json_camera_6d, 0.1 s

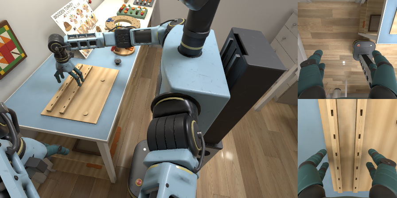R -429 -103 879, -8 65 75, 99 16 -4, 98, tips 19 -57 131, 19 57 132, -19 57 131, -19 -57 131. L -233 174 348, -8 65 76, 15 -74 65, 112, tips 19 66 131, 19 -66 131, -19 -66 131, -19 66 131. Base. Camera 1468, 8 -65 -75
{"right": {"position": [-0.429, -0.103, 0.879], "rotation": [0.146, -0.740, 0.657, 0.986, 0.163, -0.035], "gripper": 0.098, "thumb": [0.019, -0.057, 0.131], "index": [0.019, 0.057, 0.132], "middle": [-0.019, 0.057, 0.131], "ring": [-0.019, -0.057, 0.131]}, "left": {"position": [-0.233, 0.174, 0.348], "rotation": [-0.986, -0.165, 0.037, 0.149, -0.741, 0.654], "gripper": 0.112, "thumb": [0.019, 0.066, 0.131], "index": [0.019, -0.066, 0.131], "middle": [-0.019, -0.066, 0.131], "ring": [-0.019, 0.066, 0.131]}, "base": [0.000, 0.000, 0.000]}

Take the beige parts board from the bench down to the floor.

{"right": {"position": [-0.431, -0.087, 0.897], "rotation": [0.147, -0.745, 0.651, 0.986, 0.165, -0.033], "gripper": 0.086, "thumb": [0.019, -0.049, 0.132], "index": [0.019, 0.048, 0.133], "middle": [-0.019, 0.047, 0.132], "ring": [-0.019, -0.047, 0.132]}, "left": {"position": [-0.234, 0.174, 0.348], "rotation": [-0.986, -0.166, 0.036, 0.149, -0.741, 0.655], "gripper": 0.112, "thumb": [0.019, 0.066, 0.131], "index": [0.019, -0.066, 0.131], "middle": [-0.019, -0.066, 0.131], "ring": [-0.019, 0.066, 0.131]}, "base": [0.000, 0.000, 0.000]}
